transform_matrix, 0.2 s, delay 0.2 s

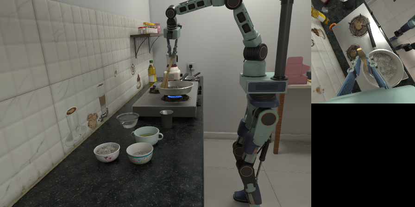R 555 -20 379, 8 -36 -93, -96 22 -17, 20. Base. Camera 333 1489 501, 22 -93 -29, -97 -21 -6
matrix: -0.265 -0.961 0.077 0.555 -0.906 0.221 -0.360 -0.020 0.329 -0.166 -0.930 0.379; gripper: 0.020
base: 0.000 0.000 0.000

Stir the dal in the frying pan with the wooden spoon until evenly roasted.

matrix: -0.293 -0.954 -0.066 0.514 -0.843 0.290 -0.454 -0.046 0.452 -0.078 -0.889 0.392; gripper: 0.000
